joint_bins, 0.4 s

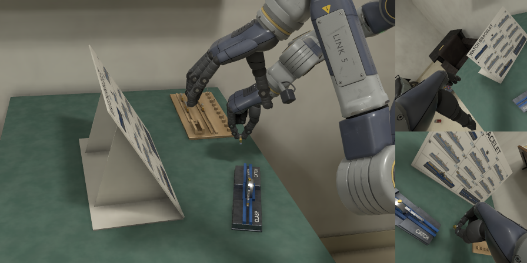R joints 29 54 -93 111 17 -96 64, 438 -62 92, 3 -18 -98, 99 12 0, 0, tips 15 40 124, 16 56 126, 7 44 66, -10 42 59, -21 40 54. L joints 60 71 -35 111 62 -115 23, 437 321 341, 0 0 -100, -100 0 0, 96, tips 15 12 123, 21 -106 124, 4 -106 125, -13 -107 122, -28 -104 102. Torso joints 589. Base. Camera 370 1132 676, 13 -89 -44, -99 -16 3

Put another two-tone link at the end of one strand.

84 116 133 108 115 113 156 0 128 128 128 128 128 128 128 128 128 128 128 128 128 128 128 127 129 128 128 129 127 129 255 128 128 128 128 128 128 128 128 128 128 128 128 128 128 128 127 128 128 128
